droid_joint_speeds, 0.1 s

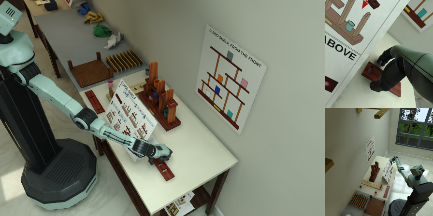R joints 6 62 34 33 -78 -63, 848 32 808, 0 0 -100, 57 82 0, 72, tips 19 11 149, 30 102 150, 8 102 150, -13 49 80. Torso joints 484. Base. Camera 1157 -763 2111, -25 65 -72, 92 39 4

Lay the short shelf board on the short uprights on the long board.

[0.00, -0.02, -0.06, 0.03, 0.09, -0.05, 0.45, 0.001, 0.019, 0.000, 0.000, -0.019, 0.000, 0.000, -0.019, 0.000, 0.000, 0.000, 0.000, 0.000, 0.000, 0.000, 0.00]
